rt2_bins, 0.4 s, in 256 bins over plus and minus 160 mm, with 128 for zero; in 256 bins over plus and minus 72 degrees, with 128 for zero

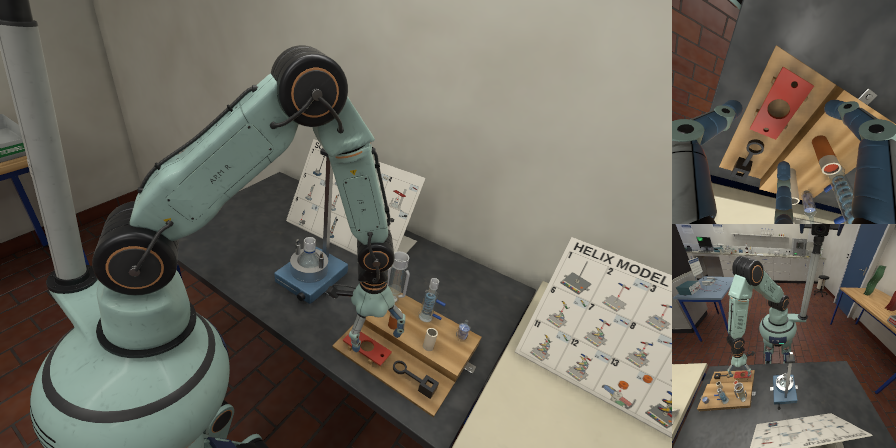R 344 -236 799, 6 -4 -100, 100 6 6, 103, tips 0 -60 146, 51 29 147, -52 29 147. Base. Camera -209 -571 1551, 63 52 -58, 67 -74 5

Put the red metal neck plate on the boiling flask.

0 127 127 125 131 130 128 70 128 128 128 128 128 128 128 128 128 128 128 128
